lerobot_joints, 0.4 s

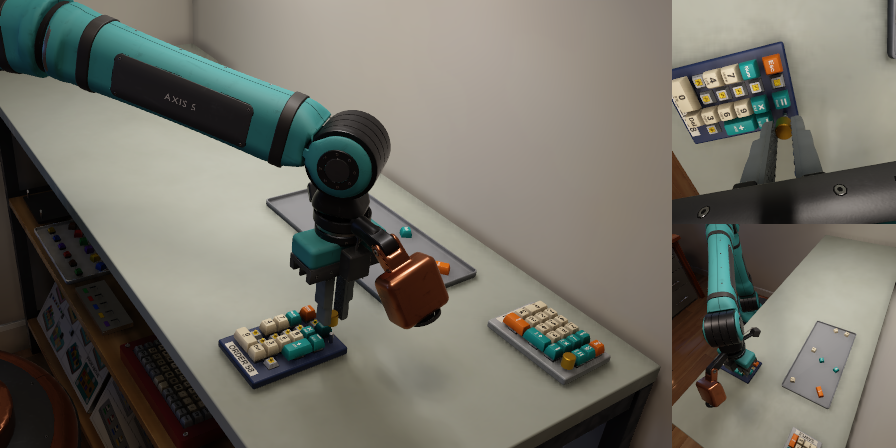R joints 45 10 91 0 78 39, 556 -497 65, 0 0 -100, 100 10 0, 16. Camera 138 -1164 658, 45 73 -51, 87 -48 8
{"j1.pos": 45.2, "j2.pos": 10.4, "j3.pos": 91.1, "j4.pos": 0.1, "j5.pos": 78.4, "j6.pos": 39.3, "grip.pos": 14}

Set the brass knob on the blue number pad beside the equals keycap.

{"j1.pos": 45.1, "j2.pos": 10.6, "j3.pos": 91.6, "j4.pos": 0.0, "j5.pos": 77.6, "j6.pos": 39.3, "grip.pos": 0}
